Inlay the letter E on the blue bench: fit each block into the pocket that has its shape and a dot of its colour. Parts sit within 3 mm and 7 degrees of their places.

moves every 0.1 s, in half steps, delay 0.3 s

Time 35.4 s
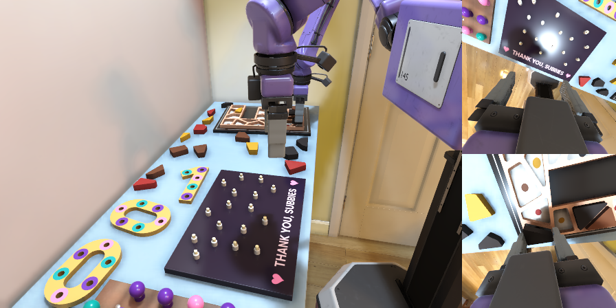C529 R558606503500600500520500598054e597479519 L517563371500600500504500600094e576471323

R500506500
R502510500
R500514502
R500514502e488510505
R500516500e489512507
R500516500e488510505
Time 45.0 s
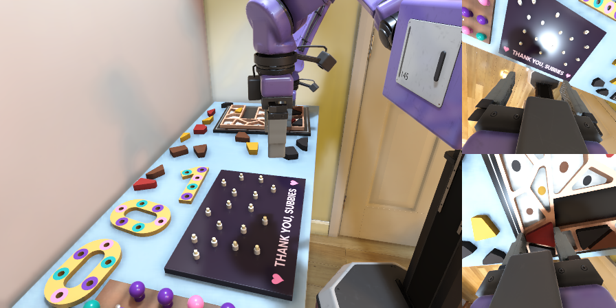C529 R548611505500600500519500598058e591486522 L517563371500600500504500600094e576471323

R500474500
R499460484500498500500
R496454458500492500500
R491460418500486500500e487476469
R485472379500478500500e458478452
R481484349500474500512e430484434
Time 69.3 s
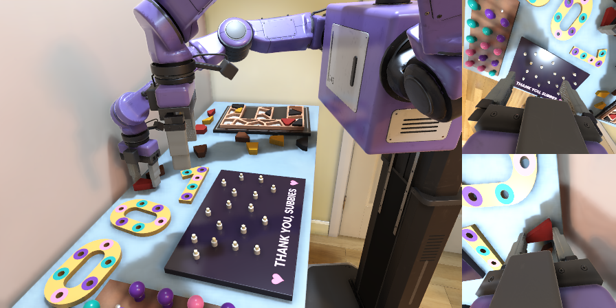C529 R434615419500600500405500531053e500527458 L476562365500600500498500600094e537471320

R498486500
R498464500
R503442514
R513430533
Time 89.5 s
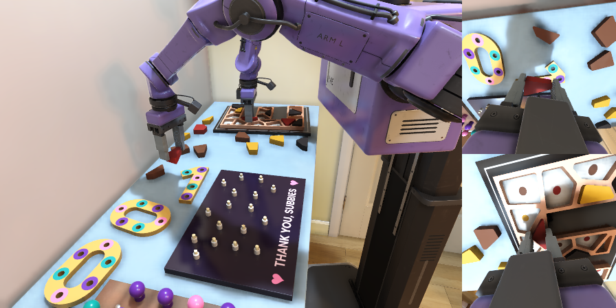C529 R512610515500600500519500598029e531475498 L455594422500600500553500585053e511502372

R500474500
R497456494
R492440483
R483426463
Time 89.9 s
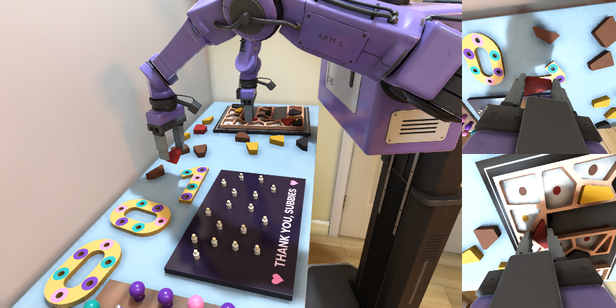C529 R512610515500600500519500598033e531475498 L455594423500600500553500585053e511502372

R471416440
R461414421
R456418410
R458430413
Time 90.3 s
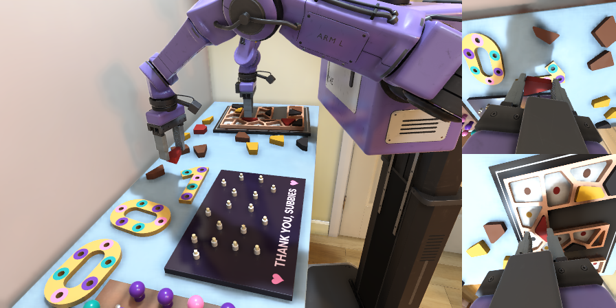C529 R511603514500600500519500598033e536470493 L455594423500600500553500585053e511502372

R463444425
R473460444
hold
hold
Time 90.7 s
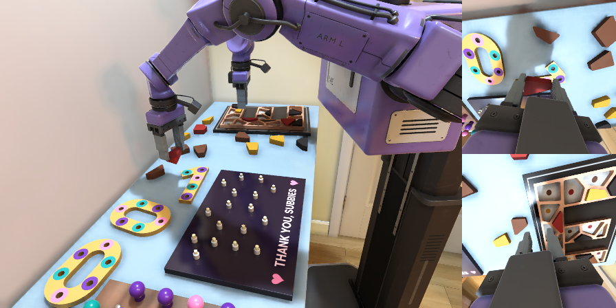C529 R505590501500600501519499598033e541463478 L455594422500600500553500585053e511502372

R497496494498500500500
hold
hold
R500500500
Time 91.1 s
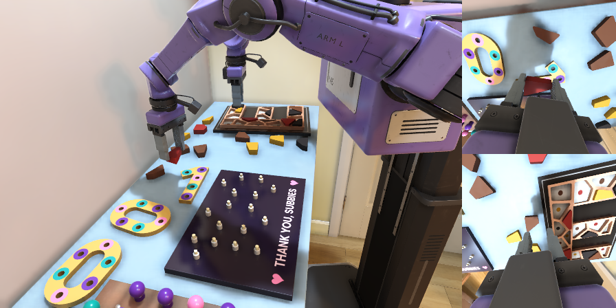C529 R501585495500600501519499598033e544461472 L455594422500600500553500585053e511502372

B500500498
B500500493
B500500484
B500500474
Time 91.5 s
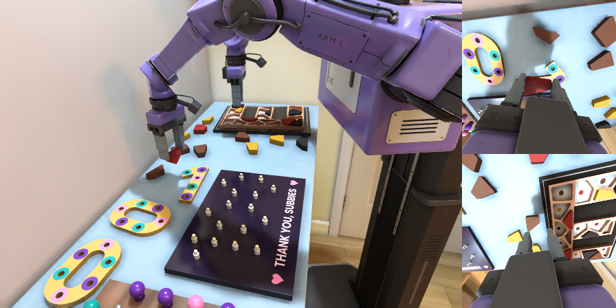C529 R501585494500600500519500598033e544461472 L455594422500600500553500585053e511502372

R502500502 L502500504 B500500464
B500500456
R502500502 B500500449
R502500502 B500500442
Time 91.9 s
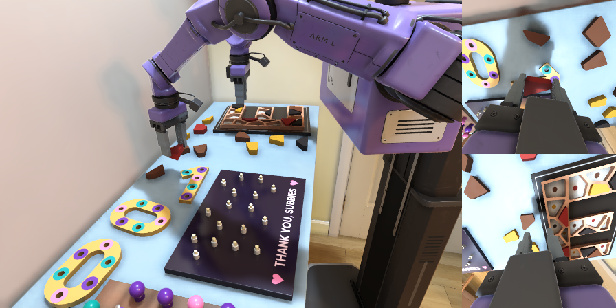C529 R505585499500600500524500597033e547461474 L456594429500600500557500582053e510502375

L500498502 B500500435
B500500429
B500500424
L502500502 B500500419
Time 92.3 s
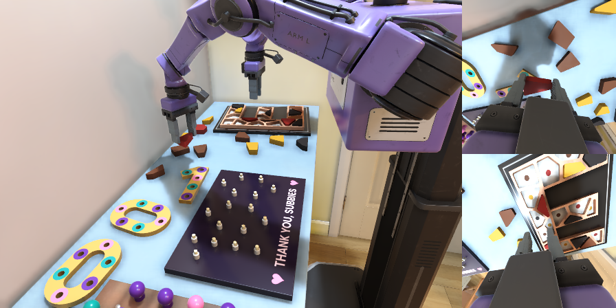C529 R523585512500600500541500591033e560461481 L461594452500600500570500571053e505502390

R502500500 L502500500500502500500 B500500415
L502500500 B500500413
B500500412
B500500411
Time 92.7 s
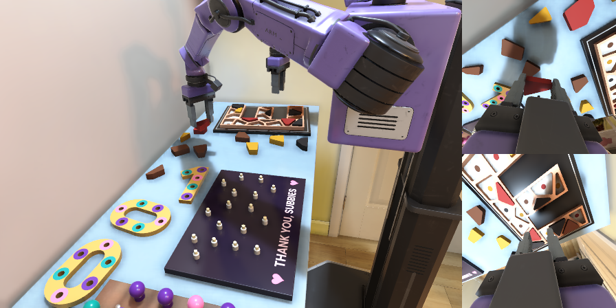C529 R547585525500600500560500580033e576461486 L474594480500600500584500554053e503503410

B500500411
B500500412
B500500414
B500500417
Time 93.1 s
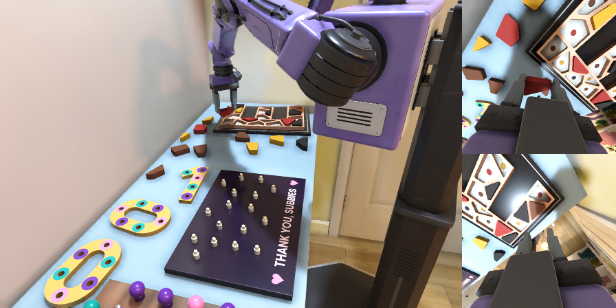C529 R574585532500600500576500565033e591461488 L493594504500600500594500533053e505503426

B500500421
B500500427
B500500432
B500500439
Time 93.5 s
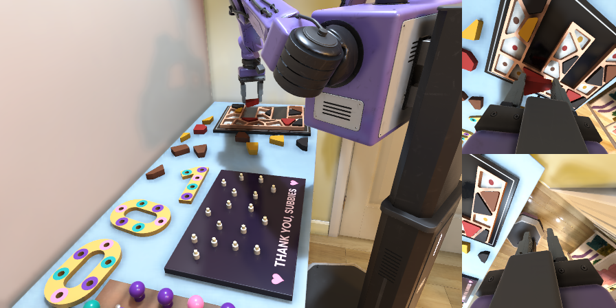C529 R607585532500600500590500543033e614461484 L521594526500600500600500507053e514503451

B500500445
R498498500 B500500453
L498500500 B500500461
L496500498 B500500470
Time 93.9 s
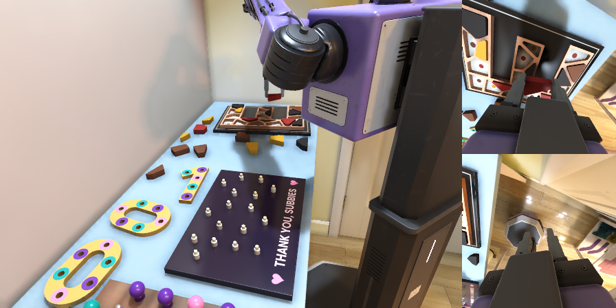C529 R628585527500600500596500526033e627461479 L543594537500600500599500489053e522503464

B500500479
R498500500 B500500489
R496500500 L496498500500498498500
hold
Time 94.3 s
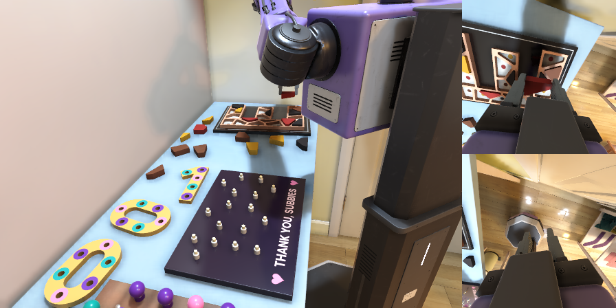C529 R638585523500600500598500518033e633461475 L554594540500600500598500481053e527503469

L498500500
L500500498500500500500
hold
hold
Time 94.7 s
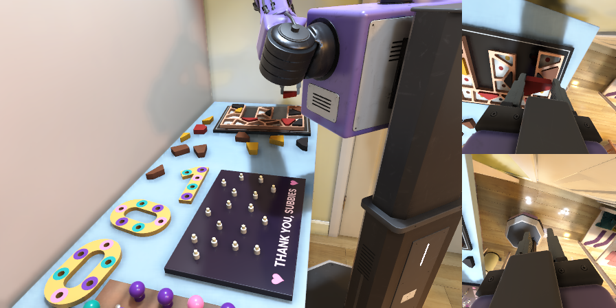C529 R639585523500600500599500517033e634461475 L555594541500600500598500480053e527502470

L500500500
hold
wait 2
L513502511e505518506
L524506522e509540515
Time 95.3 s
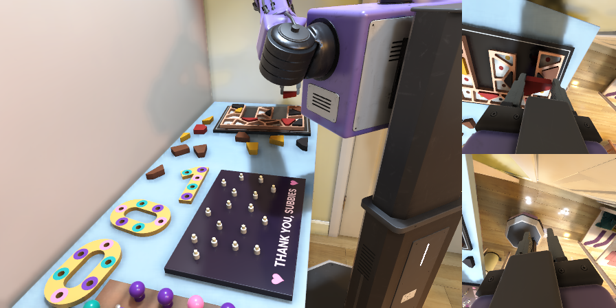C529 R639585523500600500599500517033e634461475 L555594541500600500598500480053e527502470

L537524535e518572522
L542542542e524598524
L537552537e524600520
L527552528e519590514
L514542517e513564507
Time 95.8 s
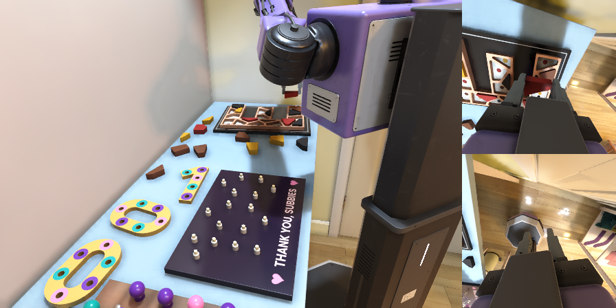C529 R639585523500600500599500517033e634461475 L558595543500600500598500480053e528507472

L507532507e505546506
hold
hold
L500504500
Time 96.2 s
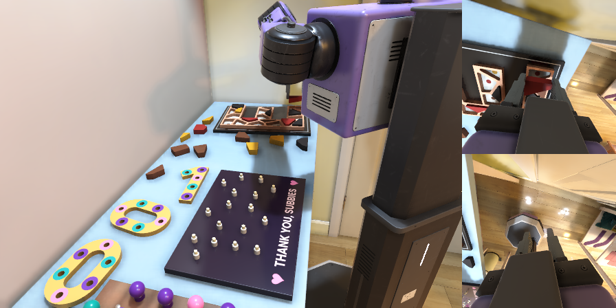C529 R639585523500600500599500517033e634461475 L563603548500600500598500480053e532523475

hold
hold
hold
hold
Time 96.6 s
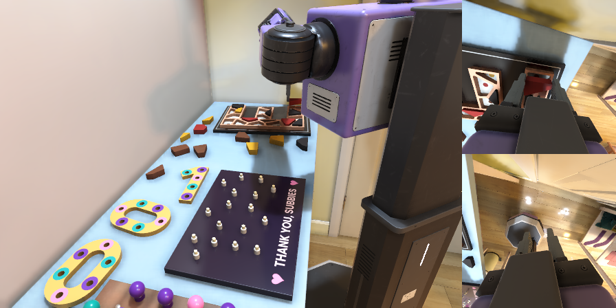C529 R639585523500600500599500517033e634461475 L563605548500600500598500480053e532524475

L500504500500502500500
L500508498
L500514498
L500516498
L500516498
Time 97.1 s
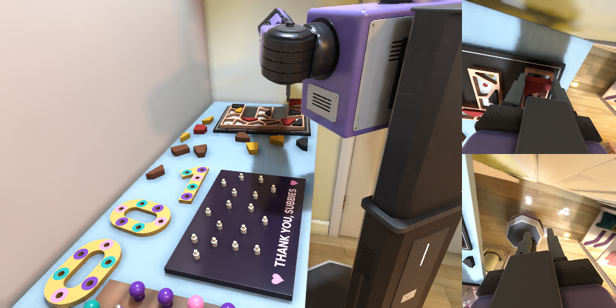C529 R639585523500600500599500517033e634461475 L563605548500600500598500480053e532524475

L500516498
L500516498
L500516500
L500514500
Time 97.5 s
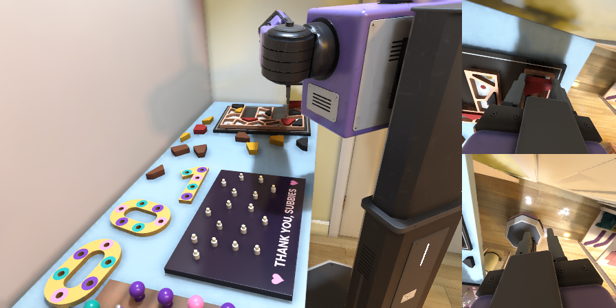C529 R639585523500600500599500517033e634461475 L563607548500600500598500479053e532526475

L500510500
hold
L500502500
hold
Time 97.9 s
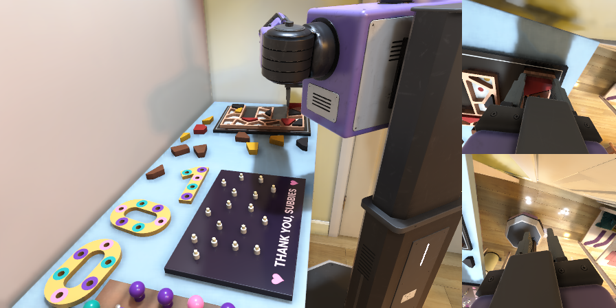C529 R639585523500600500599500517033e634461475 L563610548500600500598500479053e532527475

hold
L500500500500502500510
L500500500500502500505
hold
hold
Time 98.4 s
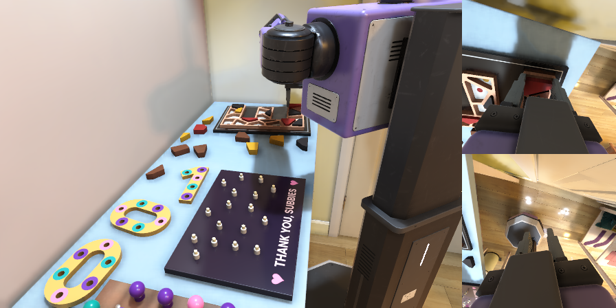C529 R639585523500600500599500517033e634461475 L563610548500600500598500479055e533528475

L500494500
L500480500
L494464499500498500500
L473452490500492500500
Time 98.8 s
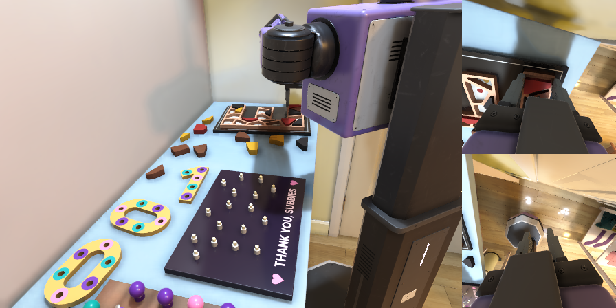C529 R639585523500600500599500517033e634461475 L563610548500600500598500479058e533528475

L444450477500486500500
L402456461500476500500
L365468448500470500514
L340482438500464500500e376410461
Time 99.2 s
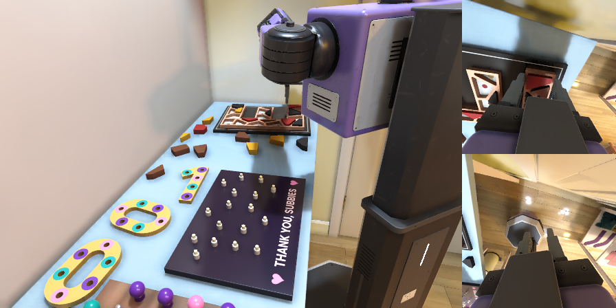C529 R639585523500600500599500517033e634461475 L562606547500600500598500480058e531524475

L327492431500462500500e371426451
L325498429498460500500
L323500427498462500500
L323502429498462498500
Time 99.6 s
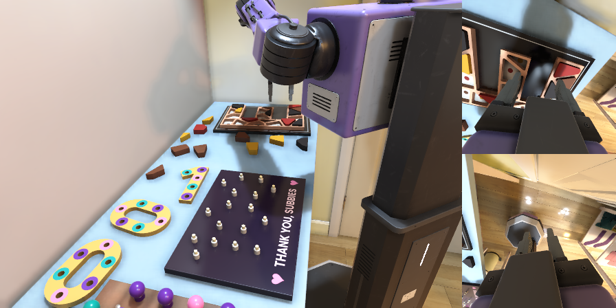C529 R639585523500600500599500517033e634461475 L539601539500600501600500498072e511507470

L323502429498462500500
L321502430498460500500e405478430
L323502429498460500500
L323502429500460500500
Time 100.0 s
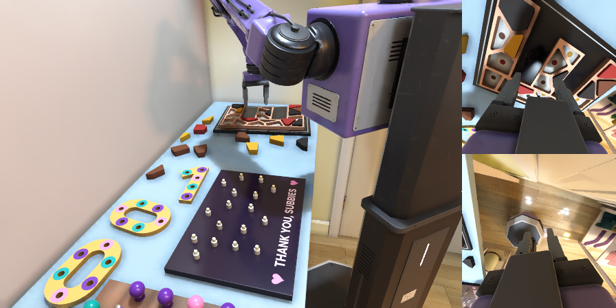C529 R639585523500600500599500517033e634461475 L516601530500600501599500515072e498501463

L325504431500462500500
L333512432500462500500e430508436
L348520439500464500500e439518447
L377532451498468500500e452526462
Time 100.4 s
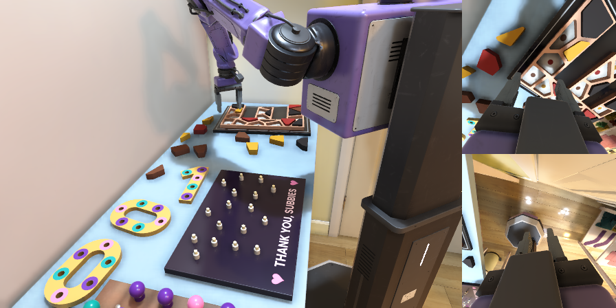C529 R639585523500600500599500517033e634461475 L486601519500600500593500538072e482497450

L410540464498476502500
L446542479
L473540490500492502500
L490532497
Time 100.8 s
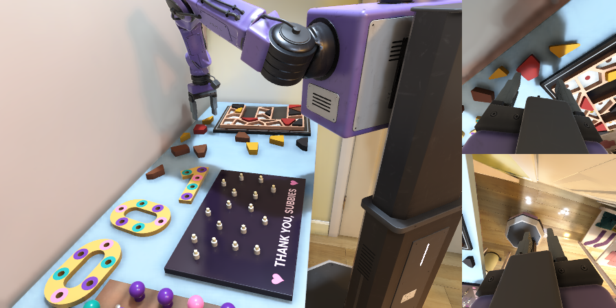C529 R639585523500600500599500517033e634461475 L465605511501600500585500553072e473500443

L498524500
L500514500500500500500
hold
hold
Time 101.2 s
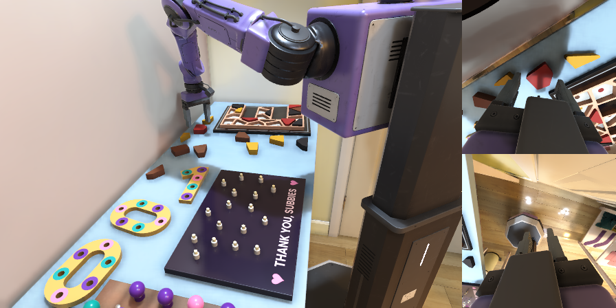C529 R639585523500600500599500517033e634461475 L462610509500600500583500556072e473503444

hold
L500514500
L502526500
L502528498
L500520500500502500460
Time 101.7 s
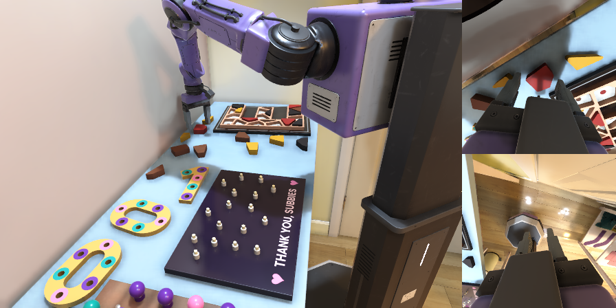C529 R639585523500600500599500517033e634461475 L462611509500600500583500556072e473504444

L500508500500502500460
L500502500500502500460
L500502498500500500490
L500498500500500500490
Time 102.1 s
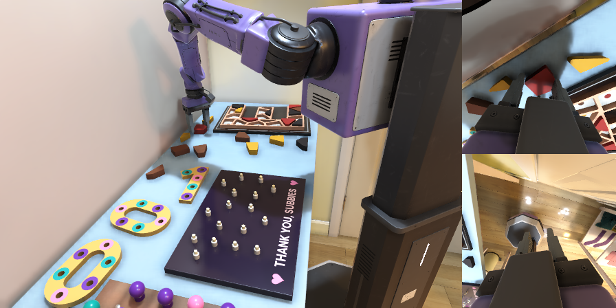C529 R639585523500600500599500517033e634461475 L462615509500600500583500556055e473506445

L500478500500500500490
L502456500500496500500
L513442507500482500500
L527442514500460500500e520462500
L551450528500432500500
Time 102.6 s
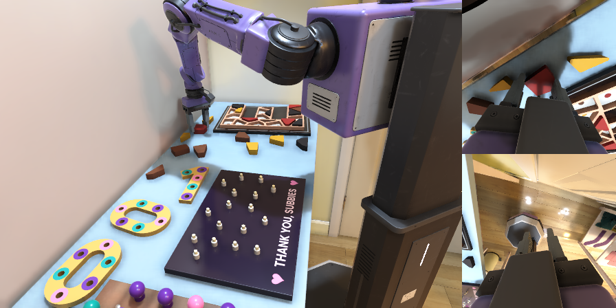C529 R639585523500600500599500517033e634461475 L462614509500600500583500555055e473506445

L570456540500410500500
L585464551500396500500
L595472556500390500500
L599480557500388500500e588478558
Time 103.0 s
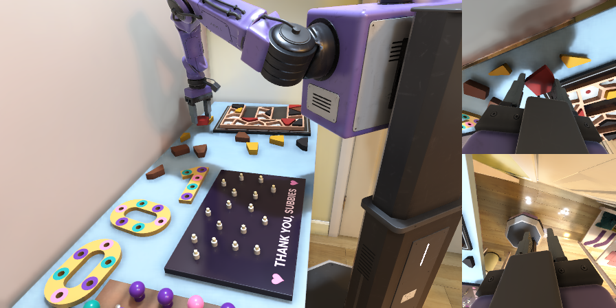C529 R639585523500600500599500517033e634461475 L466605512500600500569500572055e475500445

L602488559500386500500e590488558
L597498556502386500500e587498555
L591506552502388498500
L572516542502404500500
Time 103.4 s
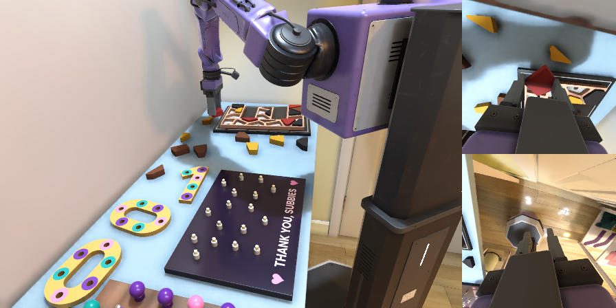C529 R639585523500600500599500517033e634461475 L482601521499600499512501599055e491494455

L555522531502424498500
L534524519500452500500
L517524509500474500500
hold
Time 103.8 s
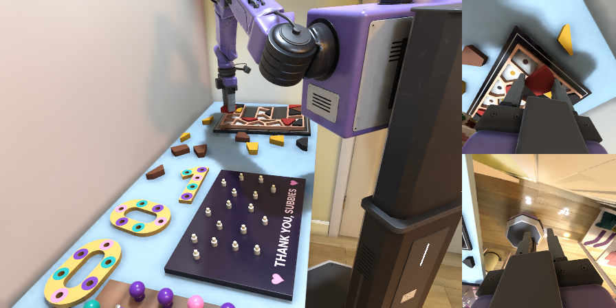C529 R639585523500600500599500517033e634461475 L493602527500600500465500594055e500495461

hold
hold
hold
L500502500
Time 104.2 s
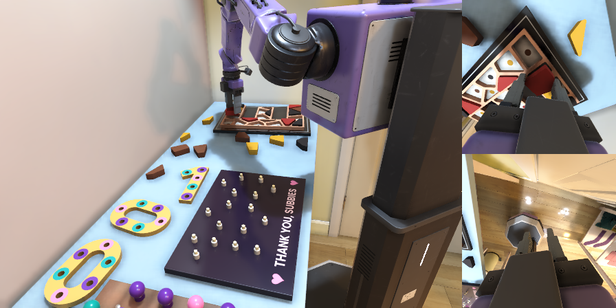C529 R639585523500600500599500517033e634461475 L496605529500600500450500587055e505498464

L498506500
L498510500500498500500
L498512500
L500514500
L500514500
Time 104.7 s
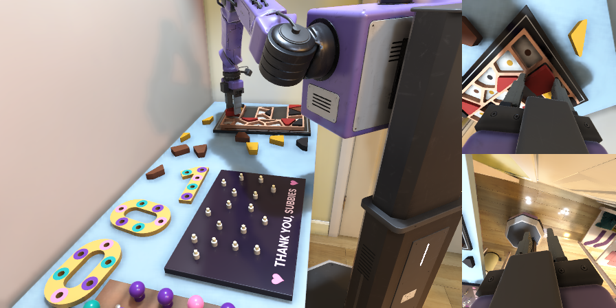C529 R639585523500600500599500517033e634461475 L496606529500600500450500587055e505498464

L500516500
L500516498
L500514498
hold
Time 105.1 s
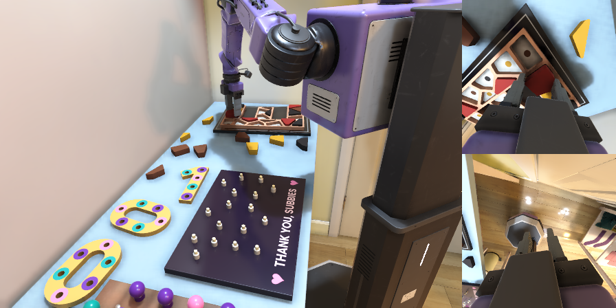C529 R639585523500600500599500517033e634461475 L496608529500600500449500586055e505499465

L500504500
hold
hold
L500500500500500500510
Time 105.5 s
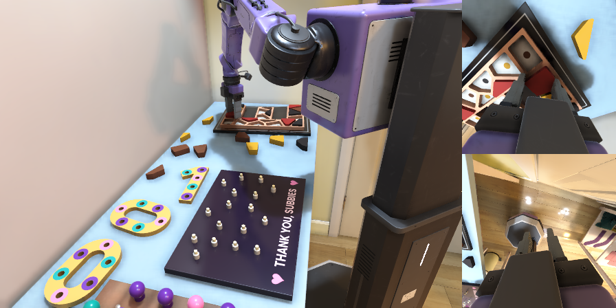C529 R639585523500600500599500517033e634461475 L496610529500600500449500586055e505501466

L500500500500500500505
L500498500
L500484500
L498466496
L484454479
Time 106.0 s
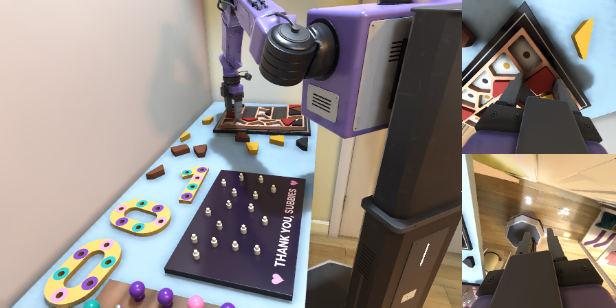C529 R639585523500600500599500517033e634461475 L496610529500600500449500586061e505501466

L466452455500502500500
L439460421500504500500
L418472393500504500495e442436433
L404484372500504500500
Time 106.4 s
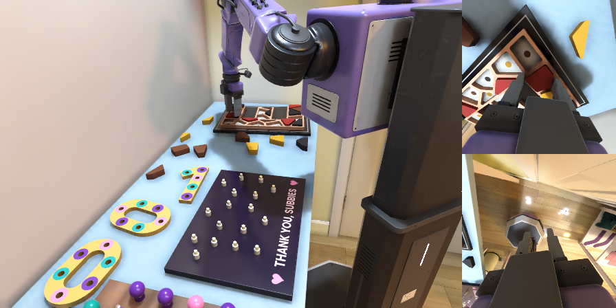C529 R639585523500600500599500517033e634461475 L496607529500600500449500586060e505498465

L397494361500504498500
L395500357500506498500
L393502355
L393504355498506500500e434474408
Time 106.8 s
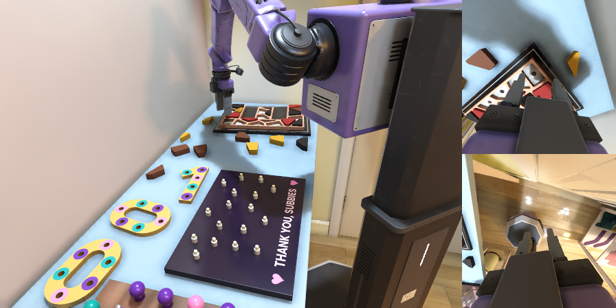C529 R639585523500600500599500517033e634461475 L483601513500600500451499587055e495486453

L393506355498506500500e435482405
L399510362e438492409
L406518372498506500500
L425526396
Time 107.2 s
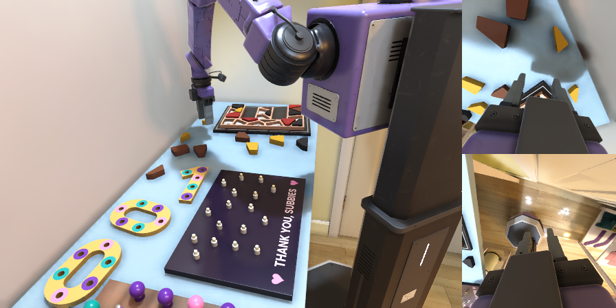C529 R639585523500600500599500517033e634461475 L469601494500600501453500588055e487482442

L443536421
L464538451
L480540474
L491532491
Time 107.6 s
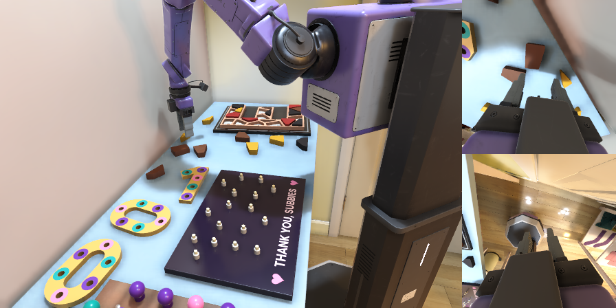C529 R639585523500600500599500517033e634461475 L454604474501600500456500590055e478482429

L496524496
L500514500
hold
hold
